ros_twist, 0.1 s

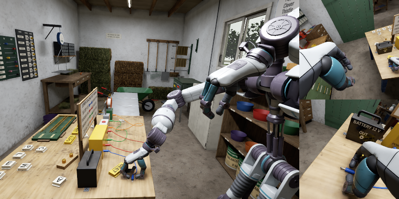R 709 9 -1, 2 24 -97, 100 -8 0, 11, tips 24 36 133, 26 81 135, 9 54 93. L 475 291 488, 5 -18 -98, -96 -26 0, 23, tips 21 -36 153, 30 -80 155, 6 -80 154. Base. Camera 728 751 643, -11 -96 -26, -99 10 6

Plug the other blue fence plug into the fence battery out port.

right_twist: {linear: {x: 0.001, y: 0.000, z: -0.006}, angular: {x: 0.00, y: 0.00, z: 0.00}}
right_gripper: {position: 0.007}
right_thumb: {thumb_x: 0.000, thumb_y: 0.021, thumb_z: -0.005}
right_index: {index_x: 0.000, index_y: -0.025, index_z: 0.000}
right_middle: {middle_x: 0.000, middle_y: 0.000, middle_z: 0.000}
left_twist: {linear: {x: 0.000, y: 0.000, z: 0.000}, angular: {x: 0.00, y: 0.00, z: 0.00}}
left_gripper: {position: 0.024}
left_thumb: {thumb_x: 0.000, thumb_y: 0.000, thumb_z: 0.000}
left_index: {index_x: 0.000, index_y: 0.000, index_z: 0.000}
left_middle: {middle_x: 0.000, middle_y: 0.000, middle_z: 0.000}
cmd_vel: {linear: {x: 0.000, y: 0.000}, angular: {z: 0.00}}
